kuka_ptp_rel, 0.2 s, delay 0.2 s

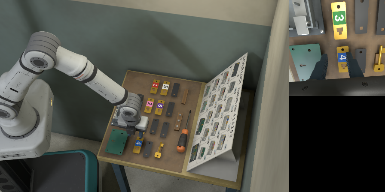R joints 11 32 113 1 36 -84, 535 -95 51, -1 1 -100, 95 -31 -1, 36. Torso joints 516. Base. Camera 645 -918 1544, -4 56 -83, 100 -6 -8

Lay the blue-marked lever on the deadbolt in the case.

PTP_REL {A1 0.34, A2 0.37, A3 -0.63, A4 -0.02, A5 0.26, A6 -0.32}
